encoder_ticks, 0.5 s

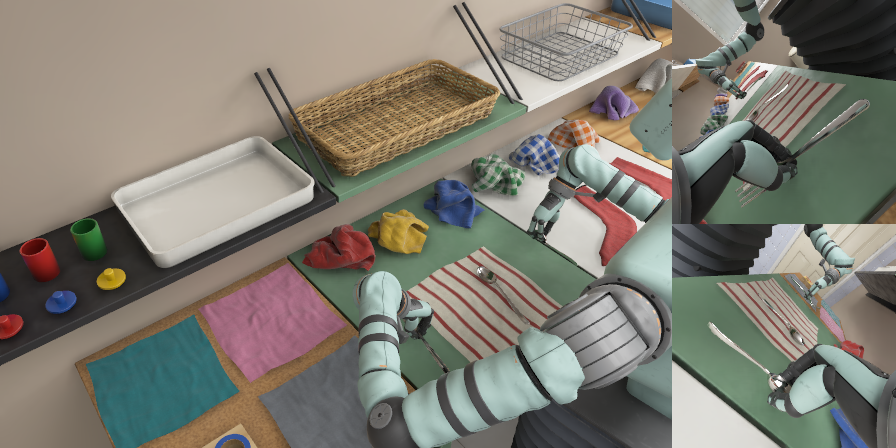R joints 11 34 6 102 107 -114 -30, 397 -302 42, 0 0 -100, 20 98 0, 1, tips 13 29 104, 18 42 105, 3 43 105. L joints 37 47 -41 100 109 -82 -37, 413 147 43, 0 0 -100, 17 99 0, 0, tips 13 -35 102, 17 -42 104, 4 -44 104. Torso joints 237. Base. Camera -76 790 1028, 57 -51 -65, -69 -73 -4
2176,2435,2114,3206,3269,752,1707,1,13,29,104,18,42,105,3,43,105,2469,2584,1578,3182,3292,1111,1628,0,13,-35,102,17,-42,104,4,-44,104,237,0,0,2048

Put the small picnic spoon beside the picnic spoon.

2175,2430,2102,3224,3260,758,1724,0,14,38,101,17,37,103,4,41,104,2474,2583,1577,3180,3294,1109,1630,0,14,-39,101,17,-38,102,4,-44,103,237,0,0,2048
